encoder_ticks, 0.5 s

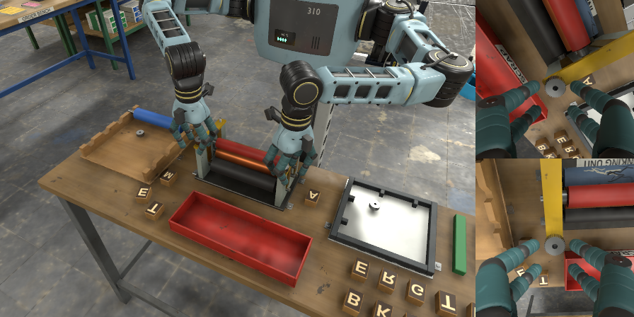R joints 105 27 -109 83 -75 80 144, 529 -113 960, 0 0 -100, 2 100 0, 36, tips 19 -26 131, 19 26 131, -19 26 131, -19 -26 131. L joints 86 34 -82 89 -94 96 -154, 515 133 960, 0 0 -100, -87 49 0, 36, tips 19 27 131, 19 -26 131, -19 -26 131, -19 26 131. Torso joints 678. Base. Camera 1025 273 1469, -65 -35 -67, -46 89 -1
3247,2352,810,2989,1196,2962,3683,36,19,-26,131,19,26,131,-19,26,131,-19,-26,131,3024,2430,1118,3059,979,3136,293,36,19,27,131,19,-26,131,-19,-26,131,-19,26,131,678,0,0,2048

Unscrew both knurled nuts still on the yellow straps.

3247,2348,811,2986,1197,2963,3677,6,19,-3,123,19,-6,118,-19,-6,118,-19,7,118,3024,2430,1118,3057,980,3137,299,21,19,21,131,19,-20,131,-19,-14,131,-19,14,131,678,0,0,2048
